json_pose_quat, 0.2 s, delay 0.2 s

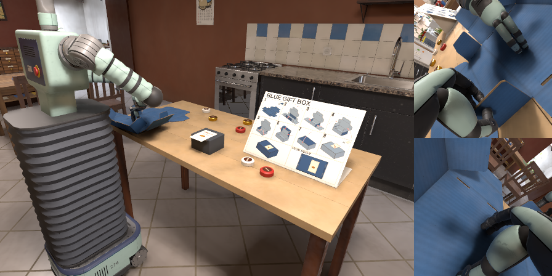R 383 40 15, 1 3 -100, 16 99 3, 70, tips 13 -2 105, 18 80 105, 3 81 105. L 488 167 56, 5 0 -100, -13 99 0, 0, tips 15 -27 91, 16 -44 92, 5 -37 62. Base. Camera -392 -1217 545, 68 61 -41, 67 -74 1
{"right": {"position": [0.383, 0.040, 0.015], "rotation": [0.004, 0.081, 0.997, 0.014], "gripper": 0.070, "thumb": [0.013, -0.002, 0.105], "index": [0.018, 0.080, 0.105], "middle": [0.003, 0.081, 0.105]}, "left": {"position": [0.488, 0.167, 0.056], "rotation": [0.024, -0.066, 0.998, -0.001], "gripper": 0.000, "thumb": [0.015, -0.027, 0.091], "index": [0.016, -0.044, 0.092], "middle": [0.005, -0.037, 0.062]}, "base": [0.000, 0.000, 0.000]}

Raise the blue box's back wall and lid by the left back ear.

{"right": {"position": [0.383, 0.040, 0.012], "rotation": [0.004, 0.081, 0.997, 0.019], "gripper": 0.067, "thumb": [0.013, 0.001, 0.105], "index": [0.018, 0.081, 0.105]}, "left": {"position": [0.483, 0.166, 0.059], "rotation": [0.042, -0.059, 0.997, 0.003], "thumb": [0.016, -0.040, 0.083], "index": [0.019, -0.033, 0.083], "middle": [0.005, -0.037, 0.059]}}
